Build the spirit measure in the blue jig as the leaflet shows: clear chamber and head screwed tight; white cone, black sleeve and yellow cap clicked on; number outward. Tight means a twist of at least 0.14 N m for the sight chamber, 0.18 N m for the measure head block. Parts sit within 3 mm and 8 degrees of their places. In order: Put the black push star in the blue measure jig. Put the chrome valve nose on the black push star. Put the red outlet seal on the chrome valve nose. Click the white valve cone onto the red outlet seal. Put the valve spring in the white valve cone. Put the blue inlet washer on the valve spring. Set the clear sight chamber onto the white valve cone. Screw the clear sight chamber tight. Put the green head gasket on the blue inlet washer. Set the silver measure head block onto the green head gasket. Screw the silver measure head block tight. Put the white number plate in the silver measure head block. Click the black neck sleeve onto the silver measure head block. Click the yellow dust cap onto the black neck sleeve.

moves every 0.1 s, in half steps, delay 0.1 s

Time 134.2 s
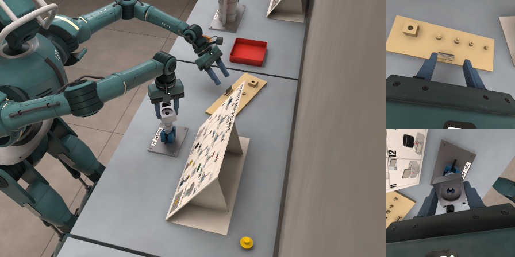C544 R476741514500600500401500486052e428674459 L529755581556573461442500418054e431702634

R500500500502580501500
R499500502500540500500
hold
hold
R500500500502500501538
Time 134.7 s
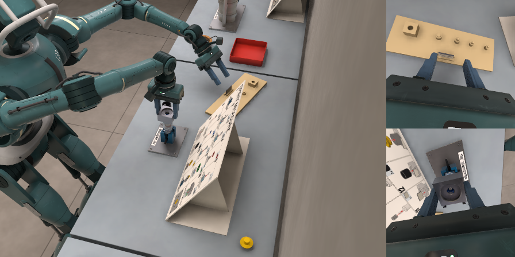C544 R476741514501600500405501532052e427672460 L529755581556573461442500418054e431702634

hold
hold
hold
hold
hold
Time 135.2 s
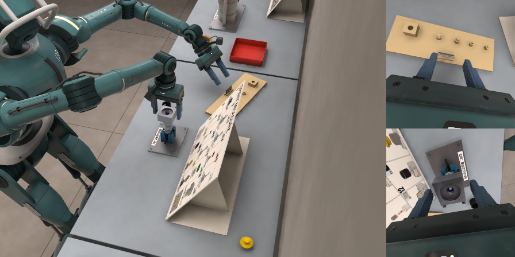C544 R476741514500600500405500532086e427672459 L529755581556573461442500418054e431702634

R500500500500492500500
R500500500500456500500
R500500500498418499500
R500500500498400499500
R500500500500396500500
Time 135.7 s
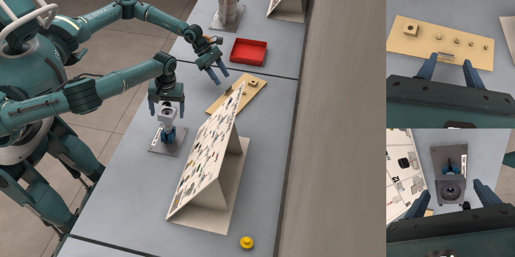C544 R476741514500600500400500500090e428674459 L529755581556573461442500418054e431702634

R500500500500396500500
R500500500501396498500
R500500500500396500500
R500500500498398499500
R500500500500398497500
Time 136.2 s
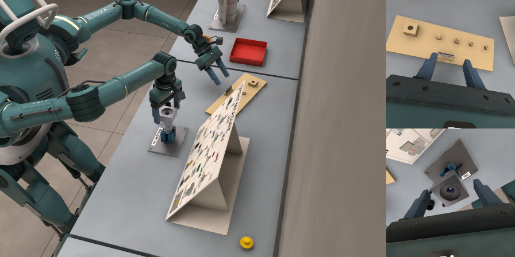C544 R477741514500600500453500412090e429679456 L529755581556573461442500418054e431702634

R500500500500396500500
R500500500500396500500
R500502500500396500500
R500500500500396500500
R500500500501398498500
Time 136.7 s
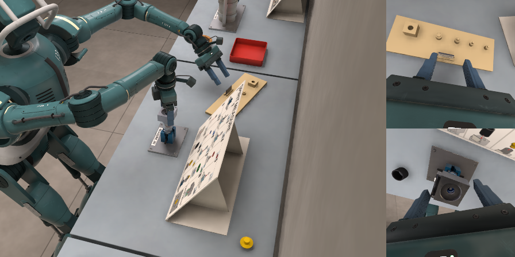C544 R476741514500600500538500408090e430682455 L529755581556573461442500418054e431702634

R500500500501398498500
R500500500498404499500
R500500500498440499500
R500500500500478500500
R500500500
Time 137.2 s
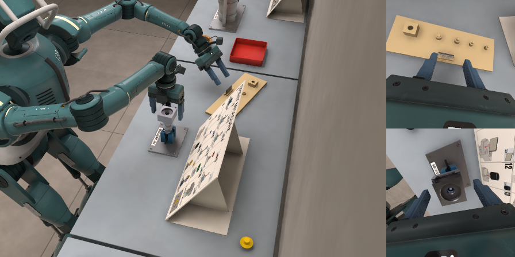C544 R476741514500600500595500468090e431685455 L529755581556573461442500418054e431702634

R500500500500500500460
R500500500500500500460
R500500500500500500460
hold
hold
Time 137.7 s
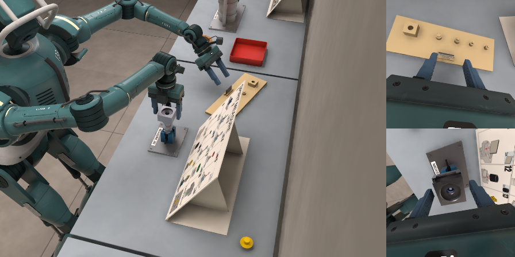C544 R477741514500600500595500469065e431685455 L529755581556573461442500418054e431702634

hold
hold
hold
R500500500500508500494
R500500500500544500500
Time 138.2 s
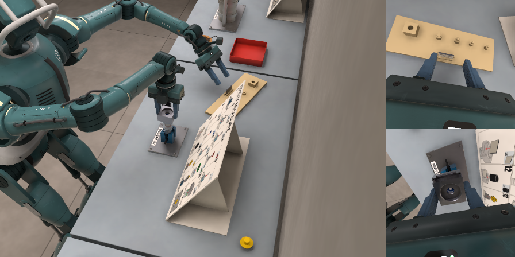C544 R477741514500600500595500468052e431685455 L529755581556573461442500418054e431702634

R500500500502584501500e499486504
R500500500502600501500
R499500502500602500500
R499500502500604500500
R499500502502604501500
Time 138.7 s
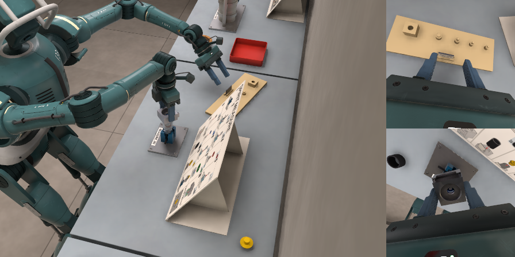C544 R476741514500600500543500410052e430682455 L529755581556573461442500418054e431702634

R500500500502604501500
R500500503502604501500
R500500503502604501500
R500500503502602501500
R502500501502602501500
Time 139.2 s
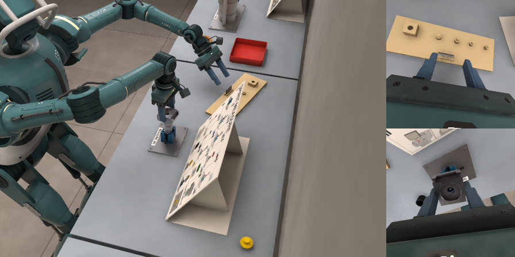C544 R476741514500600499440500420052e429678457 L529755581556573461442500418054e431702633

R500500500502604501500e494480505
R500500500503604500500
R499500502501604498500
R502500501500604500500
R502500501502596501538
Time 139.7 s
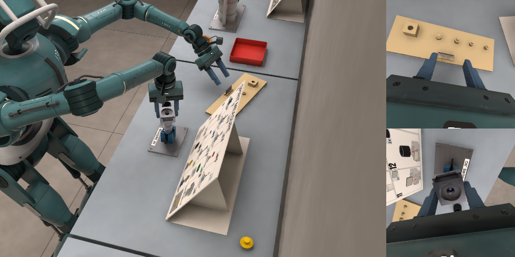C544 R476741514500600500400500496052e428674458 L529755581556573461442500418054e431702634

R502500501502560501500
R500500500500522500500
hold
hold
hold
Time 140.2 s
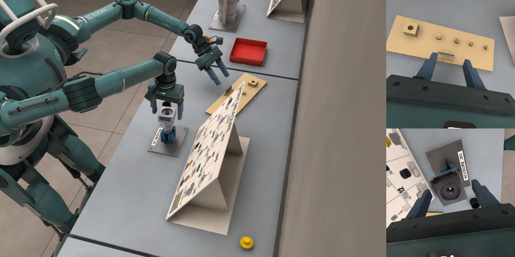C544 R477741514500600500405500532090e427672459 L529755581556573461442500418054e431702634

R500500500500492500500
R500500500500456500500
R500500500500416500500
R500500500500400500500
R500500500500398500500
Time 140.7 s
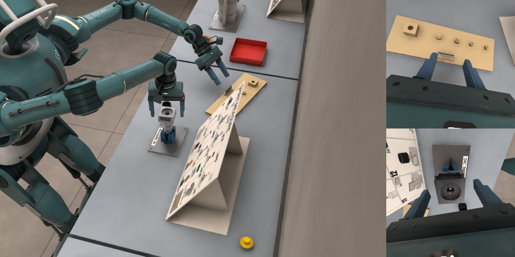C544 R477741514500600500402500481090e428675458 L529755581556573461442500418054e431702634

R500500500500396497500
R500500500500396497500
R498500499500396500500
R501500498500396500500
R500500500500396500500
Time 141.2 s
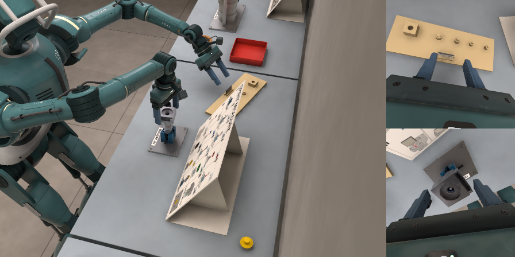C544 R476741514500600500453500412090e429678456 L529755581556573461442500418054e431702634

R500500500498398499500
R500500500500398497500
R500500500500396500500
R500500500500396500500
R499502502500396500500
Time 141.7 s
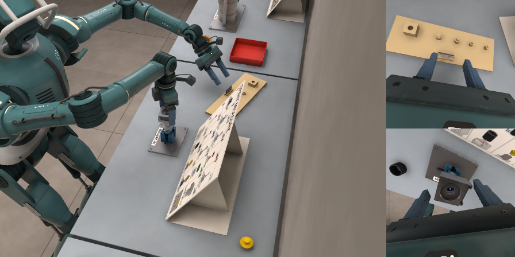C544 R477741514500600500556500417090e430683455 L529755581556573461442500418054e431702634

R500502500500396500500
R500500500500404500500
R500500500500440500500
hold
hold
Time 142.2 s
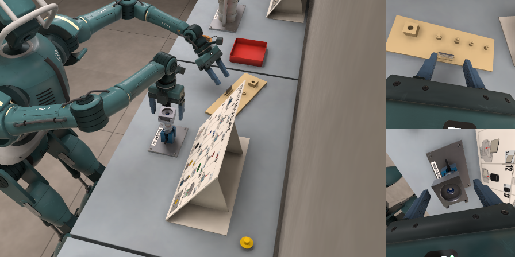C544 R477741514499600500595501468090e431685455 L529755581556573461442500418054e431702634

R500500500500500500460
R500500500500500500460
R500500500500500500460
R500500500500500500468
hold
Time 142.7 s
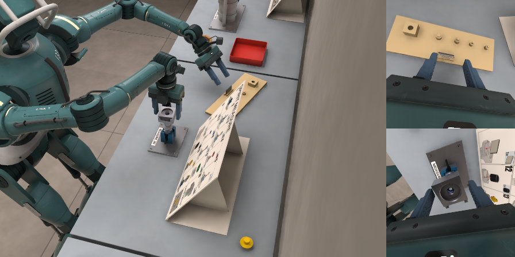C544 R477741514499600500595501469062e431685455 L529755581556573461442500418054e431702634

hold
hold
R500500500500500500494
R500500500500506500500
R500500500500538500500
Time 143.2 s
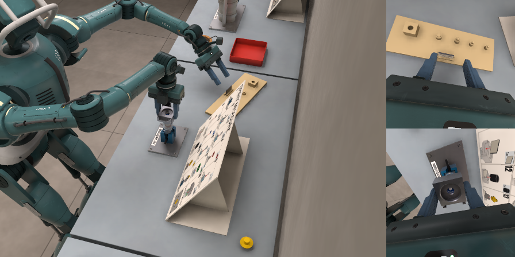C544 R477741514499600500595501468052e431685455 L529755581556573461442500418054e431702634

R500500500500572500500
R500500500500586500500e496484502
R500500500500588500500
R500500500500588500500
R500500500500588500500
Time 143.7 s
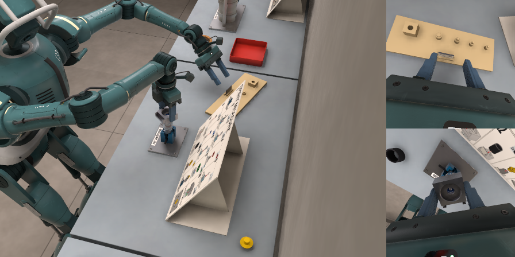C544 R477741514500600500553500415052e430683455 L529755581556573461442500418054e431702634

R499500502500588500500
R499500502500586500500
R500500500502570501500
R500500500502550501500
R500500500502536501500
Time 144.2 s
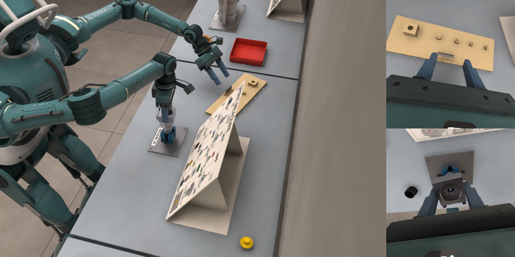C544 R477741514500600500479500402052e430680456 L529755581556573461442500418054e431702634

R499500502502528501500
hold
R500500500500508500500
hold
hold
R500500500500506500516
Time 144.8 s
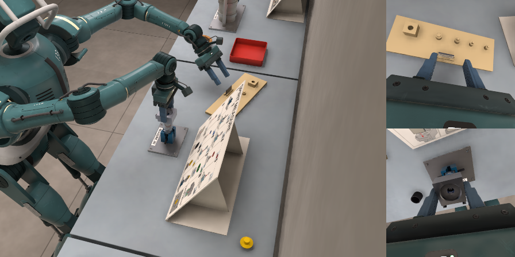C544 R476741514500600500469500405052e429680456 L529755581556573461442500418054e431702634

hold
hold
hold
R500494500 L503502500
R500484500 L510508497
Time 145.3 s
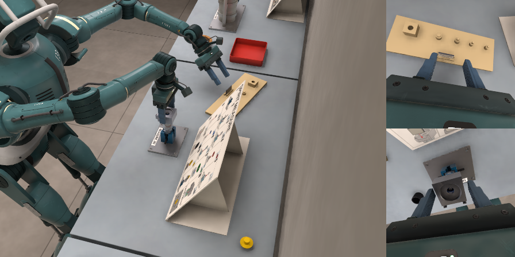C544 R476741514500600500467500406068e429680456 L529755581556573461442500418054e431702634

R501472498501498498500 L518516493
R499460494 L527524490
R494458478502494491500 L528528488
R488464456503488482500 L523528492
R482474437503484475492 L514522495500498500500
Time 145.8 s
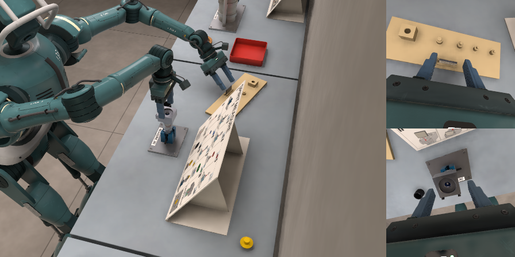C544 R475731509507600501472504404068e426673448 L535761579556573461442500418054e437705628

R478482425502482470500 L507514498
R478486419501480468500 L503508500500500500481
R476486418499478467500e438478398
R473486418498478466500 L500500500
R473486418498480466500
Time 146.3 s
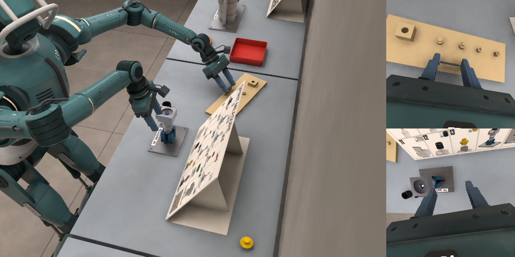C544 R470727490534594506491510401060e415668425 L536763578556573461443500418040e438706627

R474486417495480466500 L500500500500500500493
R475486415495482466500
R476486418495482466500
R476486421492484467500e405532430
R480488436493488472500
